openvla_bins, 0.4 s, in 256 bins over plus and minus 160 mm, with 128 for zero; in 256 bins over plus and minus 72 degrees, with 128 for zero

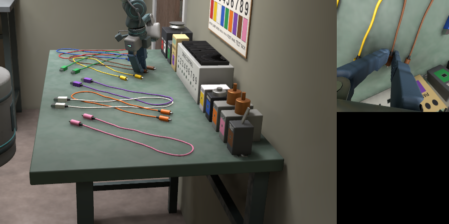R -100 -161 1807, 7 83 56, 45 -53 72, 10. Base. Camera 520, 4 -93 -36

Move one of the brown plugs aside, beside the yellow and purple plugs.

120 97 108 126 135 132 0 128 128 128
